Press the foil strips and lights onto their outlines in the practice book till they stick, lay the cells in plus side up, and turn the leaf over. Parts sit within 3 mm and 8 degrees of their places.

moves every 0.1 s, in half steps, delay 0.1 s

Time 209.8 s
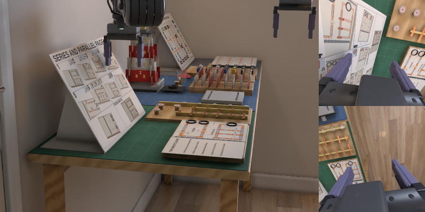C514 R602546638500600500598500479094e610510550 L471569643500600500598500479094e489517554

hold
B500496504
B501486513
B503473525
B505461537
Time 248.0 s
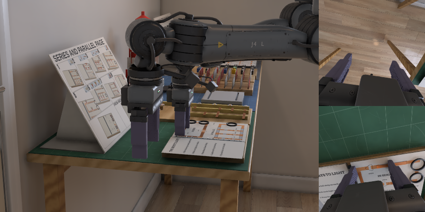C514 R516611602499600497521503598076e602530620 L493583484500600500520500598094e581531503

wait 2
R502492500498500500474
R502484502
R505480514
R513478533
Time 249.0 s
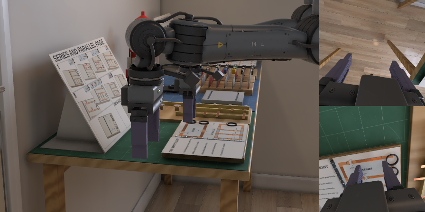C514 R523605618499600497521503598050e611532624 L493583484500600500520500598094e581531503

R540498592502500500500
R540502592
R539506588502500498500
R533510579502500498500
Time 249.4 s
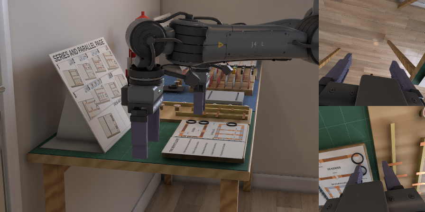C514 R533605638499600498521502598050e620533627 L493583484500600500520500598094e581531503

R524514557
R517518535502502500500
R507520514
R502518504
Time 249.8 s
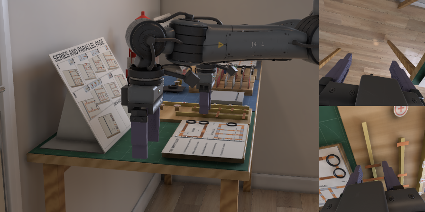C514 R537609649500600499521501598050e623533628 L493583484500600500520500598094e581531503

R498510500
hold
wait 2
R500500500500498500488
hold
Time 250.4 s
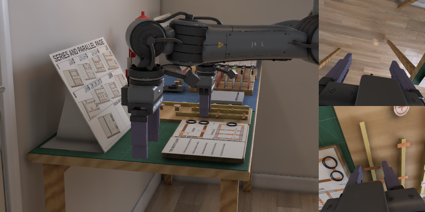C514 R537611649500600500521500598050e622533629 L493583484500600500520500598094e581531503

R500498500
hold
hold
hold
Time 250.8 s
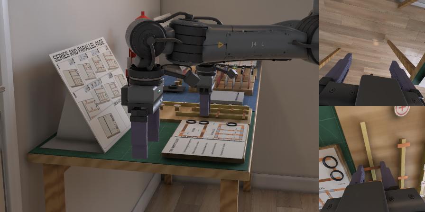C514 R537610650500600500521500598040e622533629 L493583484500600500520500598094e581531503

R500496500
R500488500
R500482492
R501480478
R504484454
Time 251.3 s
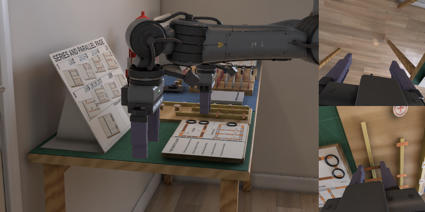C514 R537608649500600500521500598040e623533628 L493583484500600500520500598094e581531503

R505490428
R505494414
R506496410
R506498410
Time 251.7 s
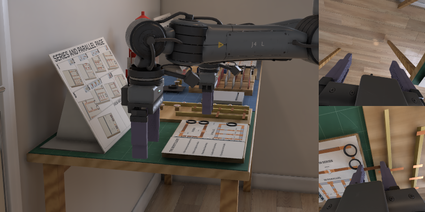C514 R538605634500600500521500598040e627532627 L493583484500600500520500598094e581531503

R506500408
R506502408
R506506410
R505508414
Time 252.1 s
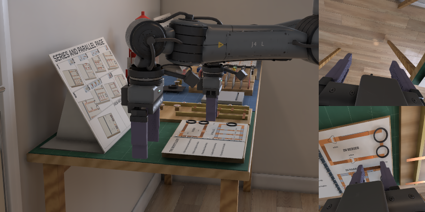C514 R539605614500600500521500598040e627532628 L493583484500600500520500598094e581531503

R505508418
R505512434
R502516456
R501518478
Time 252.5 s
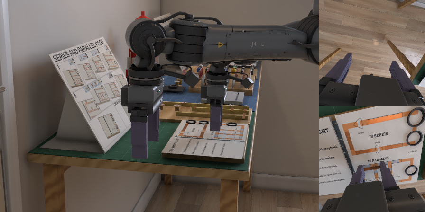C514 R541608597500600500521500598040e624533626 L493583484500600500520500598094e581531503

R500516492
R500512496
R500506500
hold
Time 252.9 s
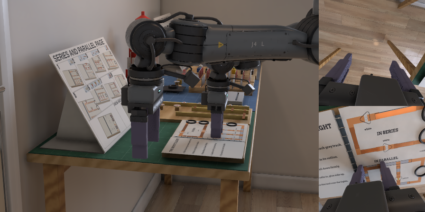C514 R541611594500600500521500598040e622533625 L493583484500600500520500598094e581531503

hold
hold
R500500500500502500506
hold
hold
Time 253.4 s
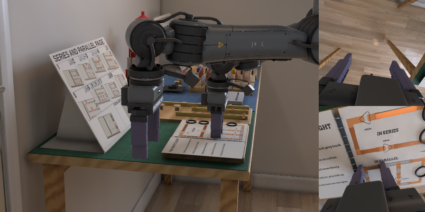C514 R541611594500600500521500598040e623533625 L493583484500600500520500598094e581531503

hold
hold
hold
R500498500
R500496500
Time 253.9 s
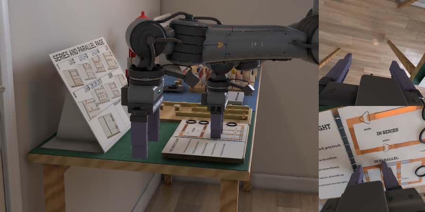C514 R541611594500600500522500598046e623533625 L493583484500600500520500598094e581531503

R502496510502500498500
R507496528504500498500
R508498538504500500500
R509500532504500498500
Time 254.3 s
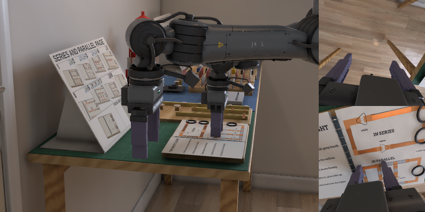C514 R541610596500600501521499598046e623533626 L493583484500600500520500598094e581531503

R503502520
R498504508502500500500
R500506502
R502506500
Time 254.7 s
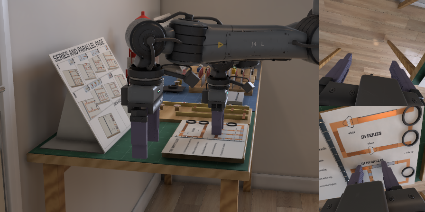C514 R542611601501600503521497598046e624533628 L493583484500600500520500598094e581531503

hold
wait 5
R502502500
hold
R500500500
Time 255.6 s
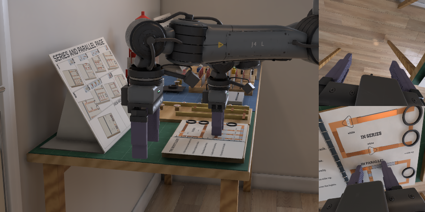C514 R542611601501600503521497598046e624533628 L493583484500600500520500598094e581531503

hold
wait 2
R500492500500500500534
R502484502
R503480514
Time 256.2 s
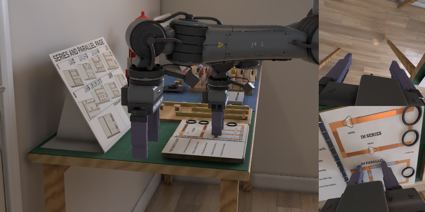C514 R542610601501600503521497598046e624533629 L493583484500600500520500598094e581531503

R503480532
R506484558498500500500
R509488580
R512492591
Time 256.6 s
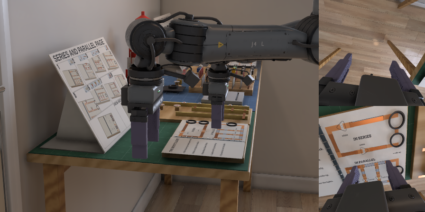C514 R543606609501600503522497598074e628532630 L493583484500600500520500598094e581531503

R510496590498500500500
R510500590
R510502590
R511506586500500502500
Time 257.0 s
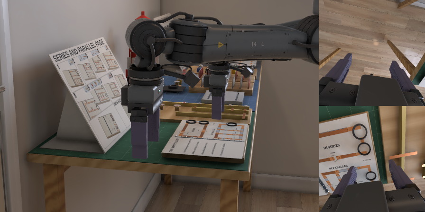C514 R546605629501600501521499598080e634532628 L493583484500600500520500598094e581531503

R509508576498500502500
R506514554
R501518532
R499518516
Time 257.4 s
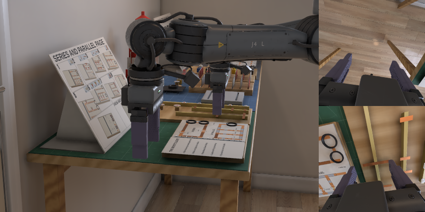C514 R548607645500600500521500598080e633532625 L493583484500600500520500598094e581531503

R500516504
R502510500
hold
hold
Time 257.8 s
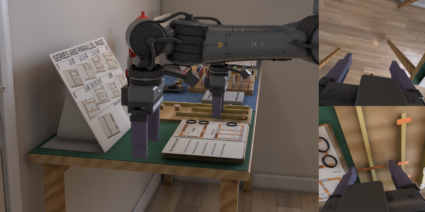C514 R548610647500600500521500598080e632532626 L493583484500600500520500598094e581531503

hold
R498500500500500500488
hold
hold
hold
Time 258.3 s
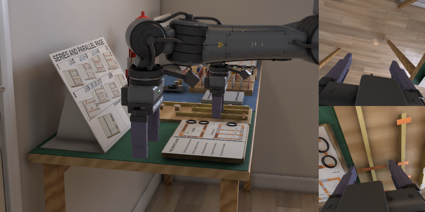C514 R548610647500600500521500598080e632532626 L493583484500600500520500598094e581531503

hold
hold
R500498500
R500492500
R500484496
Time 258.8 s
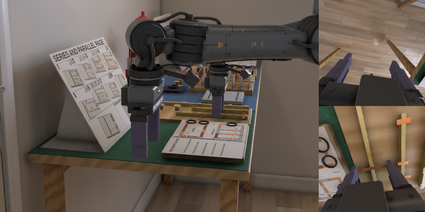C514 R548610647500600500521500598070e632532626 L493583484500600500520500598094e581531503

R501480484
R497480466
R494484438
R491490412
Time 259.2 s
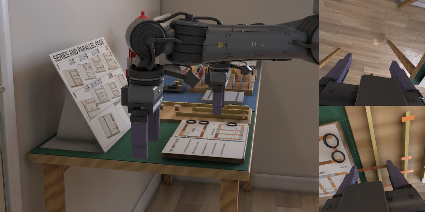C514 R547606642500600500521500598070e634532625 L493583484500600500520500598094e581531503

R492498402
R490502402
R490506408
R491510418
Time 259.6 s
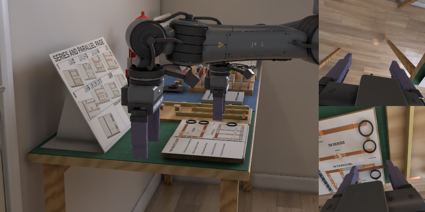C514 R545605620500600500521500598070e634532628 L493583484500600500520500598094e581531503

R494516440
R497522464
R499520482
R500514494
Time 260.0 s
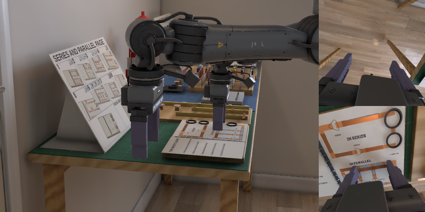C514 R544610609500600500521500598070e630532628 L493583484500600500520500598094e581531503

R500508500
hold
hold
hold
R500500500500500500506
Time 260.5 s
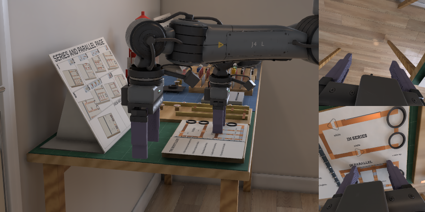C514 R544611608500600500521500598070e629532627 L493583484500600500520500598094e581531503

hold
R498500500
hold
hold
hold
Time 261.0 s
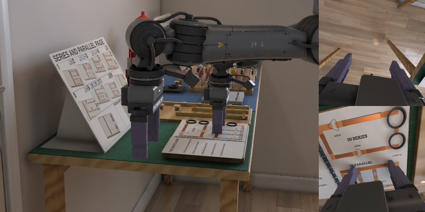C514 R544611608500600500521500598076e629532627 L493583484500600500520500598094e581531503

hold
R500498500
R497496484498500500500
R492496458496500500500
R488496445496500502500
R488498453496500502500
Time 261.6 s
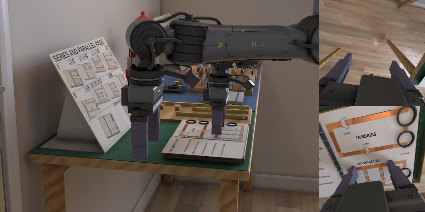C514 R543610602500600498521502598076e628532626 L493583484500600500520500598094e581531503

R493502470
R496504488
R500506498
R502506502
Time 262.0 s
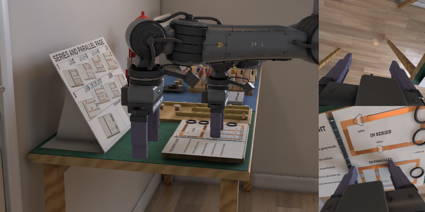C514 R541611597499600497521503598076e626532623 L493583484500600500520500598094e581531503

hold
R502502500
hold
hold
hold
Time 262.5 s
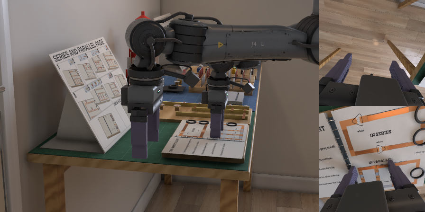C514 R541611597499600497521503598076e626532623 L493583484500600500520500598094e581531503

hold
hold
R500500500
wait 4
R500492500500500500474
R502484502
R505480514
